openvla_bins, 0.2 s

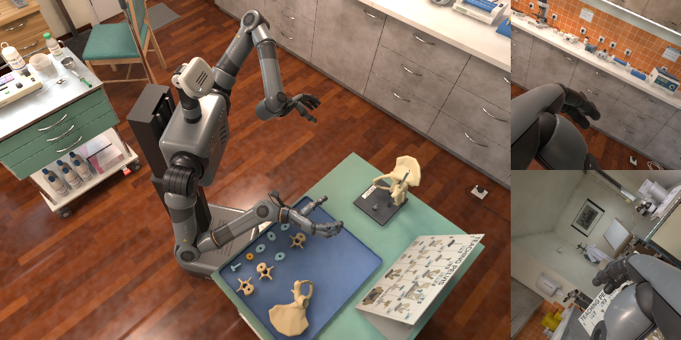R 247 138 1148, 93 -36 10, 35 75 -57, 89, tips 17 -6 124, 28 99 125, 6 100 125, -17 99 121. L 238 -236 1411, 86 42 29, -21 81 -55, 72, tips 17 -2 123, 28 -91 124, 6 -90 125, -17 -91 121. Base. Camera 1389, -3 -57 -82

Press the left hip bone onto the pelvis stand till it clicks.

128 154 150 151 103 140 203 128 133 128 128 123 128 128 121 128 128 126 128 128 128 128 128 128 128 191 128 128 128 128 128 128 128 128 128 128 128 128 128 128 128
